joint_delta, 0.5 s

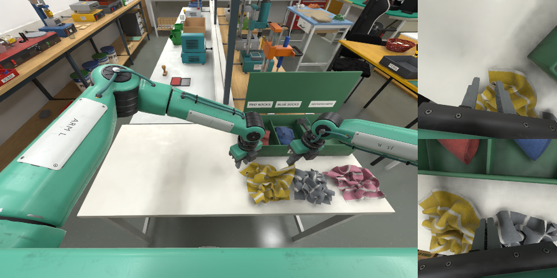R joints 83 69 -101 114 -92 68 29, 496 -340 74, 0 17 -99, 25 -95 -16, 2. L joints 93 -2 -110 91 92 -69 -59, 484 -135 80, 1 -1 -100, 49 -87 1, 28. Torso joints 693. Base. Head 0 49. Camera 134 -3 631, 66 0 -75, 0 -100 0

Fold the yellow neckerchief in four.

R495520508495524486509503 L481484499472489508408500 B500500500
